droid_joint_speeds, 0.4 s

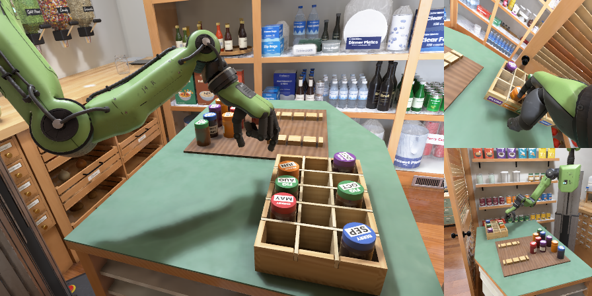R joints 14 31 100 -93 52, 511 -415 1020, -1 -2 -100, 58 -82 1, 35, tips 15 13 124, 15 81 125, 7 44 74, -10 40 66. Torso joints 858. Base. Camera 204 -860 1293, 40 79 -46, 87 -48 -8

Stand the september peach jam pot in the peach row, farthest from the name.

[0.02, -0.42, 0.14, 0.22, -0.46, 0.64, 0.000, 0.000, 0.000, 0.000, 0.000, 0.000, 0.000, 0.000, 0.000, 0.000, 0.000, 0.000, 0.000, 0.000, 0.000, 0.000]
